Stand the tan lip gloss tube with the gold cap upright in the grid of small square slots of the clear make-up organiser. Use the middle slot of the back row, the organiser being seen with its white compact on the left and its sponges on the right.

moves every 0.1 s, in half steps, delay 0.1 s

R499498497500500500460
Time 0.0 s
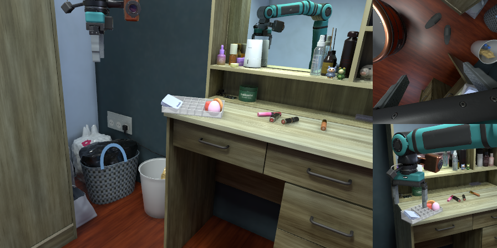C519 R434525465500600500482500598110

R518498497501498498460
R550500498501494494460
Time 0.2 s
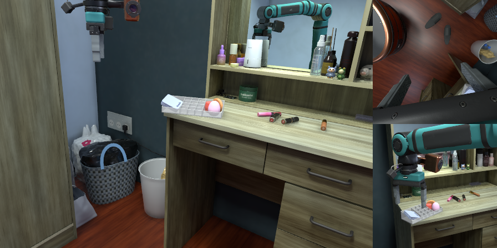C519 R434525465500600500482500598102

R589502501503490492466
R618506503503488488500
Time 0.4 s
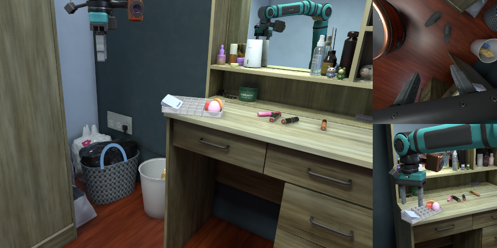C519 R439525465501600500480500598051

R635508502504486486500
R644508503504484486500
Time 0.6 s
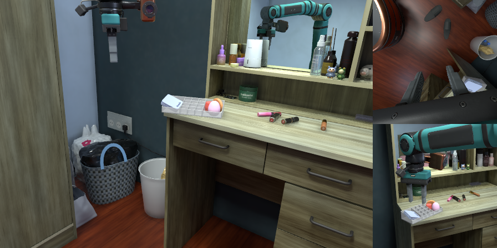C519 R448526466504600501477500597046

R648508500505484484500
R650508501505484484500
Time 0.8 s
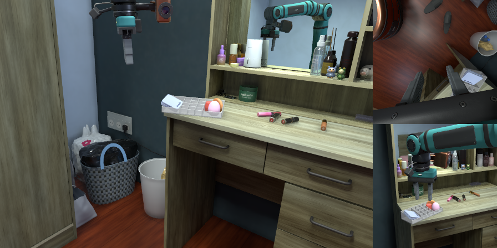C519 R460527466508600502472500596046

R650510501505484484500
R650510501505484484500
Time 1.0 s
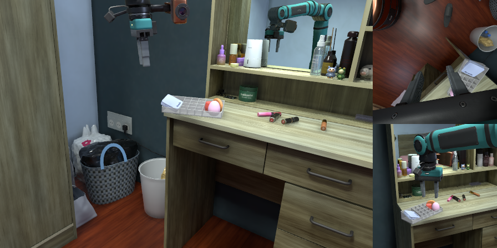C519 R469528466510599504469500595046

R650512501505484484500
R650512501508484484500
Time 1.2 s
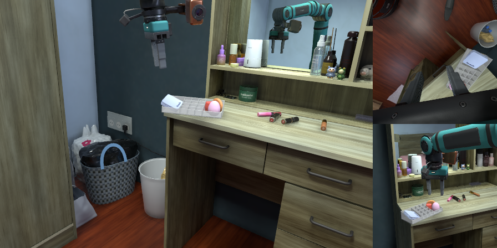C519 R484529466515599506464500593046

R648514500508484484500
R648512500508484484500
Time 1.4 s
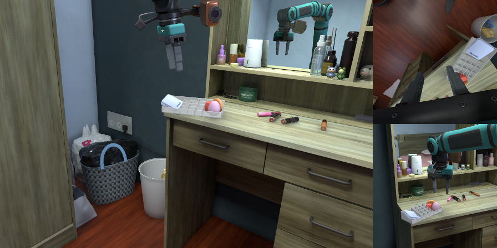C519 R493530466517598507461500592046

R650514501508484484500
R650514501508484484500
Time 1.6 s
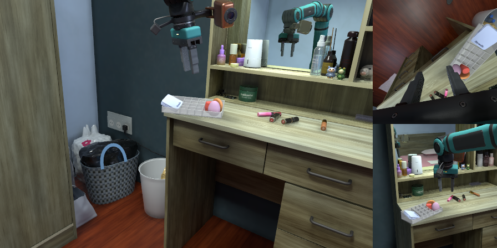C519 R508532466522597511455500590046

R650516501509484485500
R648516500509484485500
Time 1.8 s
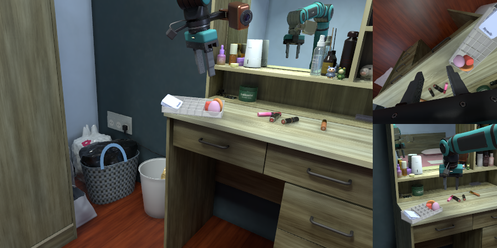C519 R520533467525596514451500587046

R649518503509482485500
R647518502509482485500
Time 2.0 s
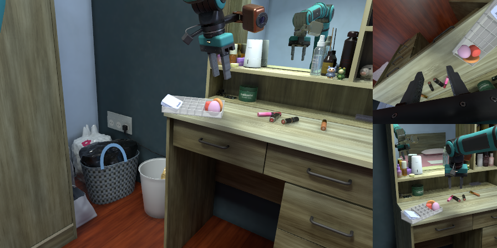C519 R529534467527595516448500586046

R647520502509482485500
R647520502512482484500
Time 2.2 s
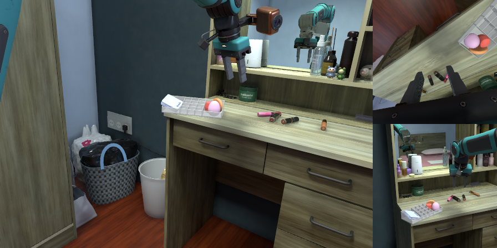C519 R544536467530593521443500582046

R646520504512482484500
R646522504514482485500
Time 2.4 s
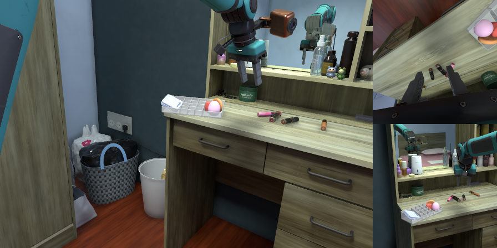C519 R555538467532591525439500579046

R648524505514480485500
R646526504514480485500
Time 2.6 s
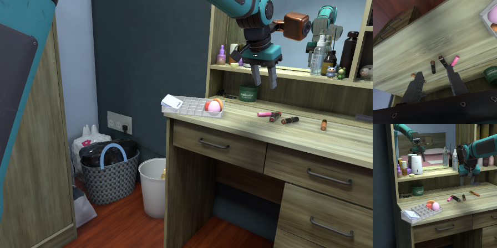C519 R567540468534589530435500576046

R645528505515478483500
R644530507515478483500
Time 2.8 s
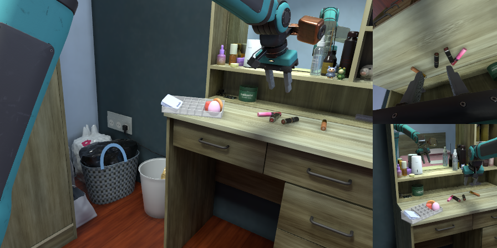C519 R576542468535587534432499573046

R643532509518476483500
R640538509519476484500
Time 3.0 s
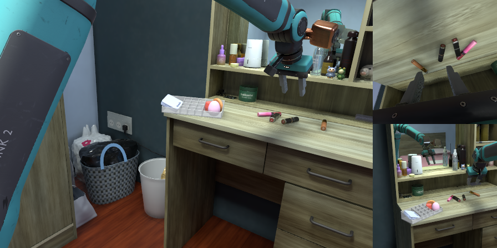C519 R587545468536585539427500569046

R634542512522474483500
R624548516525472483500
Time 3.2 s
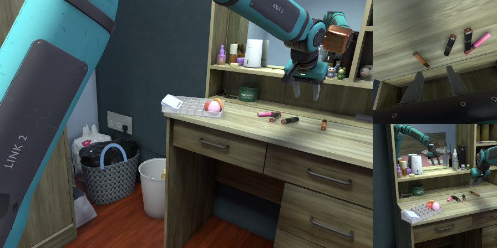C519 R599548469537581545423500563046

R604548518524472484500
R577548520523474486500
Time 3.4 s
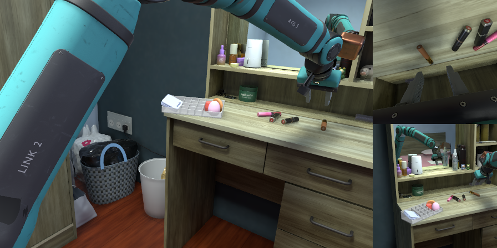C519 R609552470536577553418500557046

R549536516518480490500
R525522509511488493500
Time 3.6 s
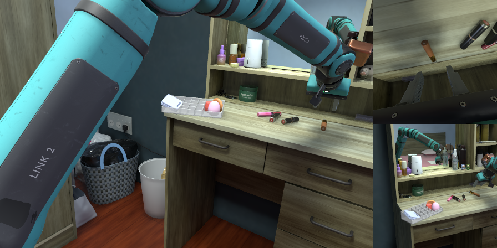C519 R618557472535571562413500549046

R510506504
hold
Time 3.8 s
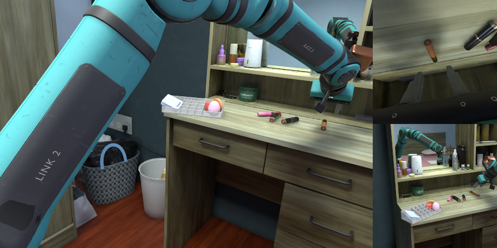C519 R620559473534568565411500546046

hold
hold
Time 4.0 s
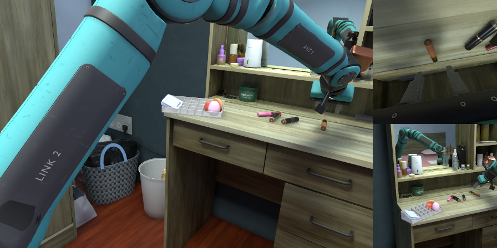C519 R620559473534568565411500546046

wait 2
R497494498
R497492498
hold
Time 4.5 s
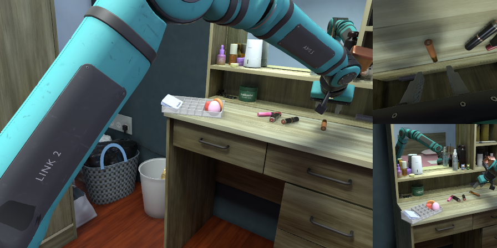C519 R620559473534568565411500546046

R498494496
hold
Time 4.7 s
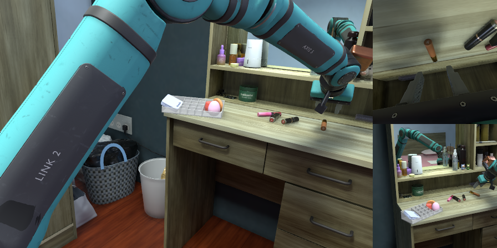C519 R620559473534568565411500546046

hold
R505520510
R512542522
